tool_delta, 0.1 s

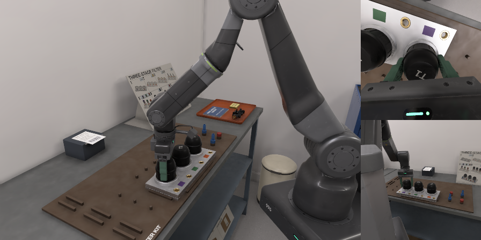R -48 476 717, 0 100 0, -13 0 -99, 69. Base. Camera 543, 0 38 92, 100 0 0

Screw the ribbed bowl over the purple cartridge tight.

R500500500500500553488 B500500500
